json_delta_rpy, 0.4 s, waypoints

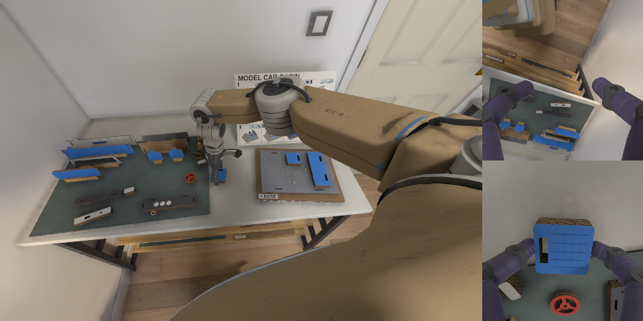R 474 -181 48, 1 0 -100, -81 58 0, 51, tips 0 -34 146, 0 34 146. L 180 298 503, 0 1 -100, 4 100 1, 60, tips 0 39 146, 0 -38 146. Base. Head -31 52. Camera 81 -38 649, 53 -33 -78, -52 -85 0

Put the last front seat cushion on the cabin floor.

{"right": {"position": {"x": 0.0, "y": 0.0, "z": 16.0}, "rotation": {"roll": -0.3, "pitch": 0.2, "yaw": 0.3}, "grip": 0.29, "thumb": {"thumb_x": 0.0, "thumb_y": 7.2, "thumb_z": -1.1}, "index": {"index_x": 0.0, "index_y": -10.7, "index_z": -1.8}}, "left": {"position": {"x": 0.2, "y": 0.3, "z": 0.6}, "rotation": {"roll": -0.3, "pitch": 0.2, "yaw": -0.7}, "thumb": {"thumb_x": 0.0, "thumb_y": 0.2, "thumb_z": 0.0}, "index": {"index_x": 0.0, "index_y": -0.3, "index_z": 0.0}}}
